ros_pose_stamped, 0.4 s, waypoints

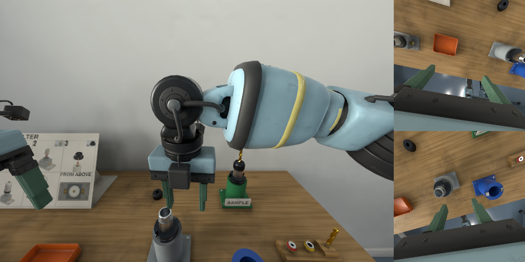R 410 23 244, -1 -1 -100, -9 -100 1, 56. L 375 326 289, 0 -1 -100, 0 -100 1, 110. Head 0 22. Camera 210 0 481, 93 0 -37, 0 -100 0
right_pose: {position: {x: 0.4096, y: 0.0228, z: 0.2435}, orientation: {x: 0.999, y: -0.046, z: -0.004, w: 0.005}}
right_gripper: {position: 0.0562}
left_pose: {position: {x: 0.3754, y: 0.3256, z: 0.2887}, orientation: {x: 1.000, y: 0.001, z: -0.002, w: 0.006}}
left_gripper: {position: 0.1100}
head: {pan: 0.000, tilt: 0.376}

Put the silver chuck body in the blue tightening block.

right_pose: {position: {x: 0.4350, y: 0.0780, z: 0.2090}, orientation: {x: 0.998, y: -0.060, z: -0.002, w: 0.001}}
left_pose: {position: {x: 0.3708, y: 0.3504, z: 0.2832}, orientation: {x: 1.000, y: 0.000, z: -0.004, w: 0.004}}
head: {pan: 0.000, tilt: 0.374}
